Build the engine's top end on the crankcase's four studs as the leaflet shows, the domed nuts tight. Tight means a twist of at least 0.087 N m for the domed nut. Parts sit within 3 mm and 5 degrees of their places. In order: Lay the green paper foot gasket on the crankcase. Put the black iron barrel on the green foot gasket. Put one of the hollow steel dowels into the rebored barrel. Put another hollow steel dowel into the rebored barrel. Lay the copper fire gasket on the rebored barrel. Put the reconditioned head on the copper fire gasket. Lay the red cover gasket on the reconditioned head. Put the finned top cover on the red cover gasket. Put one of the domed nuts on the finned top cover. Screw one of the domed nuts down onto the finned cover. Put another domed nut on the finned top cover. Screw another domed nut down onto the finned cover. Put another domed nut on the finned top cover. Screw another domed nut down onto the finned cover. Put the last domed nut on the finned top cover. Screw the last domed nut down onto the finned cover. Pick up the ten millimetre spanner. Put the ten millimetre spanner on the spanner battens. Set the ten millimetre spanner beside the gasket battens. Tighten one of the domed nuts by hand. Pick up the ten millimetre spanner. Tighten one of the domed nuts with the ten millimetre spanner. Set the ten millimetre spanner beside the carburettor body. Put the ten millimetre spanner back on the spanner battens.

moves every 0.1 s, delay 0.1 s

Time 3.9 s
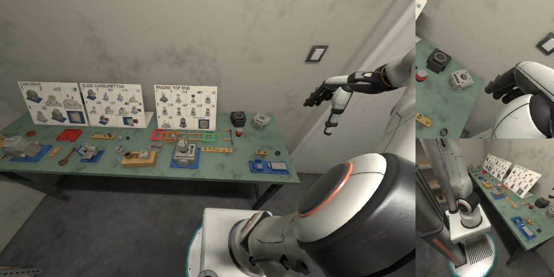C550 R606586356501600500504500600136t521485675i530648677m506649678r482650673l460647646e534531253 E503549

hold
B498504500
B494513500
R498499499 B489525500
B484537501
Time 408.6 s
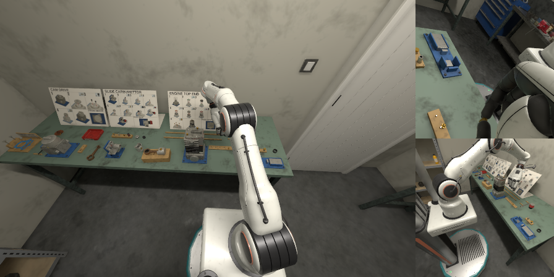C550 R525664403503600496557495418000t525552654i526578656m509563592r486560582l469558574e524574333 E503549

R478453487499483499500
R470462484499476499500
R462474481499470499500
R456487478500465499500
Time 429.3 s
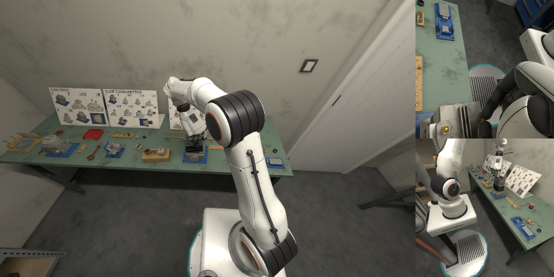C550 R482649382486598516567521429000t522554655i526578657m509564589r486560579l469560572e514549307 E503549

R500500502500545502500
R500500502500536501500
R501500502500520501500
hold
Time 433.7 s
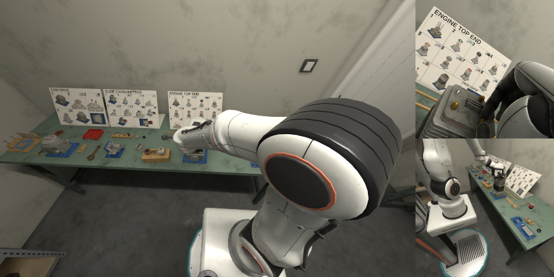C550 R484649384506595530524470592000t524550656i526576656m509562603r486557593l470556584e531532272 E503549

R499500500499541499500m500500495r500500496l501501496
R498500501499542499500m500500495r500500496
R498500501499543500500r500500496l501501497
R499501501495544506500m500500496r499501496l500501497
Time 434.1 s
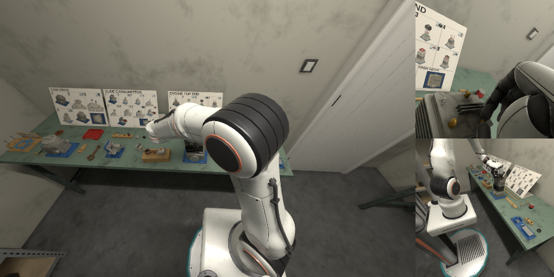C550 R484649383522596520573470561000t523551656i527576657m509561597r486557588l470557579e514539286 E503549

R501502502493545514500m500500496r499501496l500501497
R502502502494545521500
R502502501497545524500m500501496r500501496l500501497
R502501500502545525500
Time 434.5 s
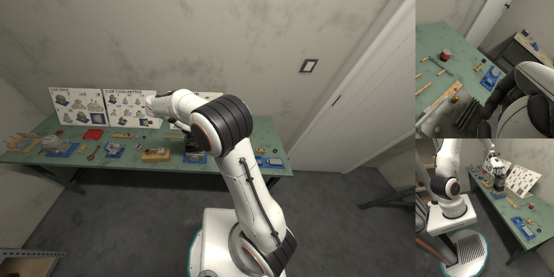C550 R483649382505600502600495502000t523552655i527577656m509561593r486558584l470558576e507548300 E503549

R501500499505545522500t504511494m500502498l500501497
R500500499505548515500m500502498r500502498
R499501501503550507500
R498501502501550502500
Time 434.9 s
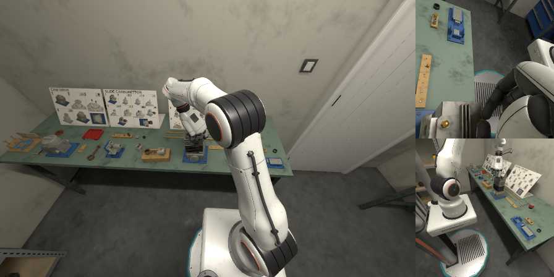C550 R482649382484598514576521438000t525553654i527578657m509564589r486559580l469559573e514548305 E503549

R498501502500550501500
R499501503500546501500
R500501503500539501500
R501500502500523502500
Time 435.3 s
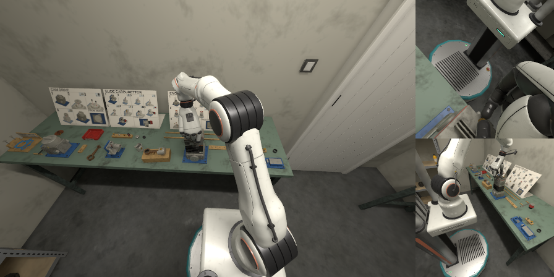C550 R481649383498598521516521404000t525553654i526578657m509564589r486560580l469559572e516552311 E503549

hold
hold
R502498501t501508496i501492496r499501499
R502495501t500503499i500497499r500501500
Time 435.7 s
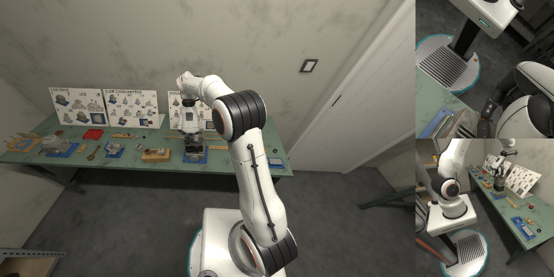C550 R481649383499598521503521402000t525553654i526578657m509564589r486560580l469559572e517552312 E503549

R502493501t500499500i500501500r500499500
R501492501501495500500t500498500r500499500
R502494500501478500500t500496500i500502499
R503497499500461500500t500496500i500502499
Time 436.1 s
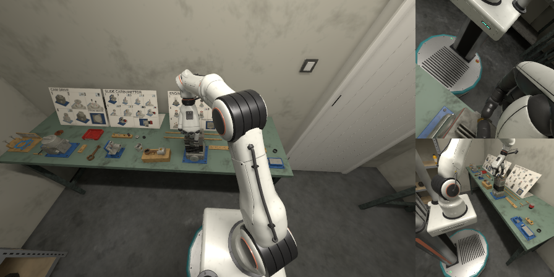C550 R481647383498598521510522403000t525552654i526580658m509564589r486560580l469559572e517551311 E503549

R504498499500450500500t500495500i499506499m500499504r500499502l500499502
R504498499500445499500t499498501i499505500m500499508r500496505l501496504
R503499499497444496500m500500510r500498509l500499506
R502499500495446491500m500500509r500499506l501499504
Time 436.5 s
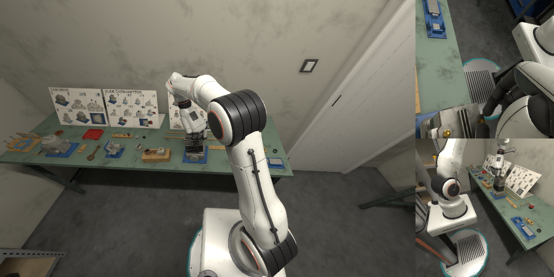C550 R482647383483598513574522437005t525548655i525585657m509563594r486557583l469557575e515549306 E503549

R500500501495449482500m499501505r500499505l501500503
R499500500497450475500m499500503r500500503l500500504
R498500498501451472500m500500503r500500503
R499498498505450474500r500500503l500500502
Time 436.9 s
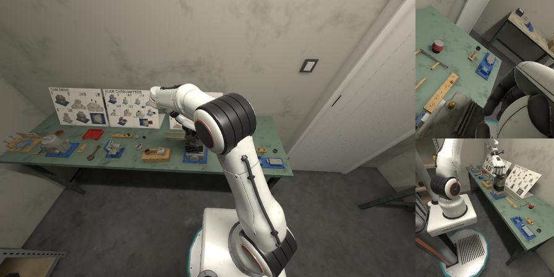C550 R483647383506600501600494507005t524548655i525586657m509563601r486556590l469557580e509548301 E503549

R500497498507451483500r500500503l501500502
R502498498506452492500m500499502
R503499497504455497500r500501502l500499502
R502499497502458500500l500499501
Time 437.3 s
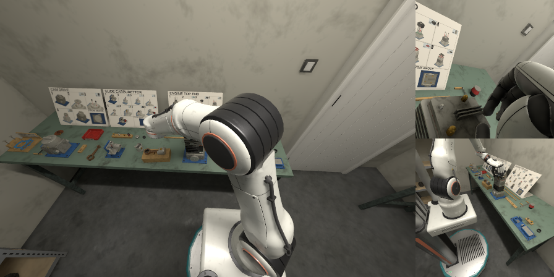C550 R484647384521596520567471568005t524548655i525586657m509562604r486556593l470557583e513540287 E503549

R502499498501460501500m500500501l500499501
R503502499501462501500
R502505499501463501500
R502506498500469501500
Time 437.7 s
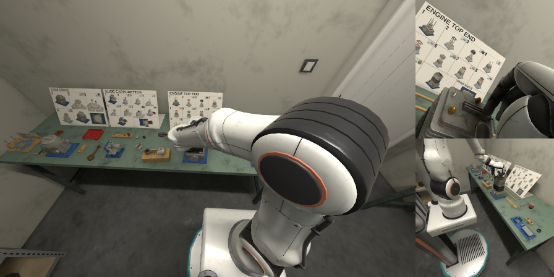C550 R484647385506595530517469594004t524548655i525586657m509562605r486557594l469556584e529532273 E503549

R502504496499483502500
R502501497500494502500
hold
hold
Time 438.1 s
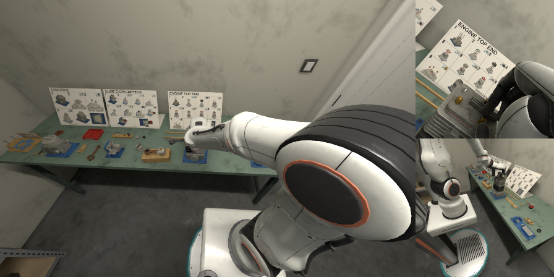C550 R484649384499595530496470595004t524548655i525586657m509562605r486557594l469556584e535531268 E503549

R500501500500501500500t500504500i500496500
R500502500t500505500i501495500
Ri500495500
Rt500504500i500495500
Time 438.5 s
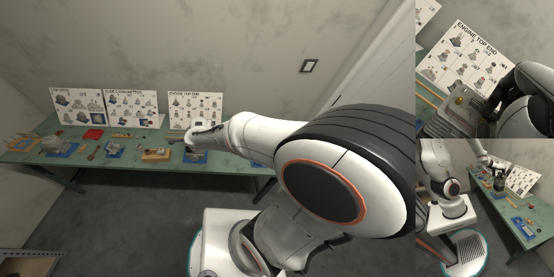C550 R483649384499595530497470595000t524552655i526582657m509562605r486557594l469556584e535531269 E503549

Rt500498500i500494500
R500500500500503500500t500498499
R499500501500515500500t500500499i500498499
R499500500500528500500t501506498i501496497m499500499r500500498l501500499
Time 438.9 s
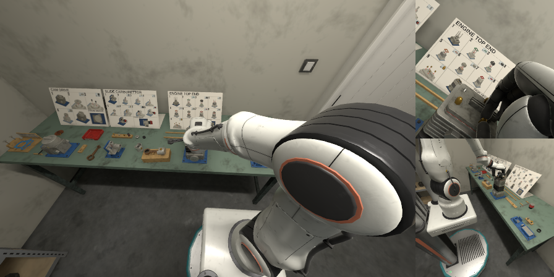C550 R483649384500595530502470595000t524551655i526577657m509562606r486557594l469556584e534531269 E503549

R499500499500536499500t501511496i501494496m500499495r500500496l501501496
R499500499500538499500t502514494i502491495r500500496
R498500499500540499500m500500495r500500496l501501496
R497500500499541499500m500500495r499500496l501501497
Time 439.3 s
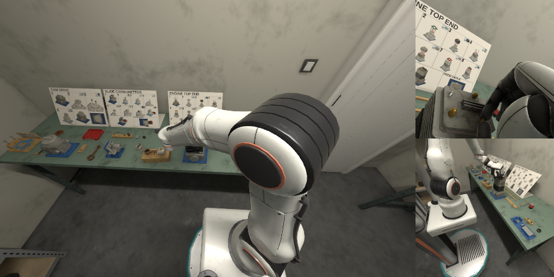C550 R484649384515595527550470581000t523552655i527575655m509562601r486557590l470557581e523534278 E503549

R497500501498543501500i501492496r499500496l501501497
R498501501495545507500t503512495m500500496r500501496l500501497
R500501502493546514500m500500496r500501496l500501497
R501501502494545521500i502491495m500500496r500501496l500501497
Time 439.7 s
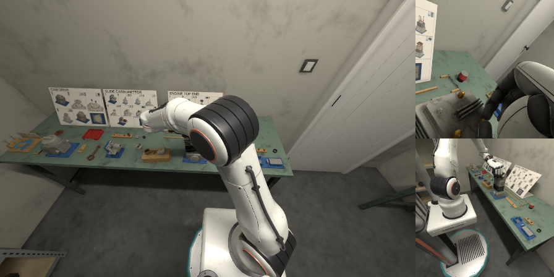C550 R484650382520598509591478534000t522555655i526576656m509562596r486557585l470558577e507545293 E503549

R502501501498544524500t504510495m500500496r500501496l500501497
R502500500502545525500m500501496r500501497l500501497
R501500499505545523500
R500500500505547514500m500501498r499502498l500500499
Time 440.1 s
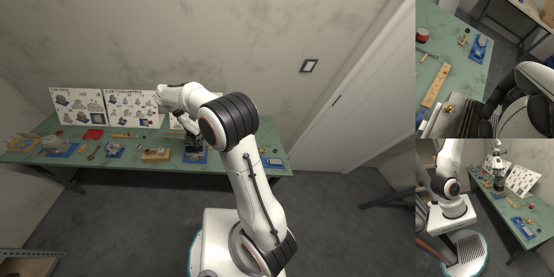C550 R482650382489599506594512469000t522554655i527577656m509563591r486558581l469559573e510548303 E503549

R498500500502550506500
R497501501500551502500
R498501502500550502500
R498501502500546501500
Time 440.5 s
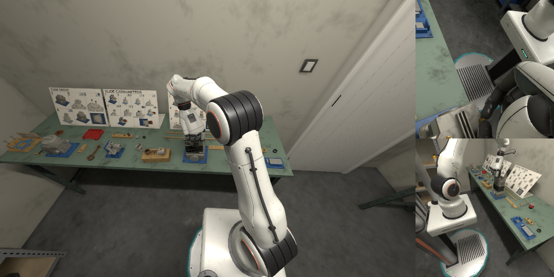C550 R481649383491598519547521415000t523554655i527578657m509563590r486560580l469559572e514550309 E503549

R499501502500539501500
R500501502500524502500
R501501501
hold
